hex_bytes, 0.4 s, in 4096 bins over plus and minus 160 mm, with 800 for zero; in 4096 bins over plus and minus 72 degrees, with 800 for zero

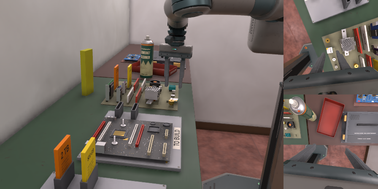R 246 142 1634, 0 100 0, 27 0 96, 128. L 145 328 1093, 0 100 -1, -95 1 32, 47. Base. Camera 411, 1 33 95, 100 -3 0

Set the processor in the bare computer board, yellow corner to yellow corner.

8008008008008008000008027D39538018007F0A1F800800800
